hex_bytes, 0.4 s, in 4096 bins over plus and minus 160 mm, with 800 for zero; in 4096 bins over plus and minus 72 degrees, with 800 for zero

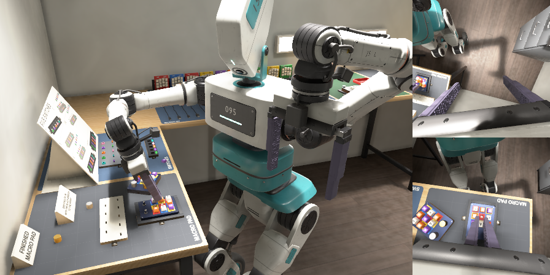R -163 631 898, 33 94 10, 27 1 -96, 13. L 182 367 579, 0 100 0, 65 0 -76, 128. Base. Camera 1492, 0 43 90, 100 1 0

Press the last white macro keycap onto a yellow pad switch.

7E282084A7FF8007F7FFF800800800800800800000800800800
